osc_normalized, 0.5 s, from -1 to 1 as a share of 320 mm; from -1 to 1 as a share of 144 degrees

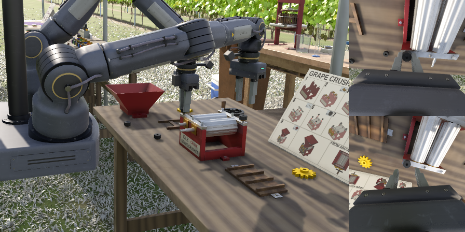R 659 -67 191, 0 -1 -100, -34 94 -1, 42. L 508 67 137, 0 0 -100, 0 -100 0, 23. Base. Camera -107 -1262 519, 38 88 -27, 92 -39 4

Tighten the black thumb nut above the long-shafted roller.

[-0.010, -0.010, -0.155, 0.000, 0.000, 0.000, 0.24, 0.000, 0.000, 0.000, 0.000, 0.000, 0.000, 1.00, 0.000, 0.000, 0.000]
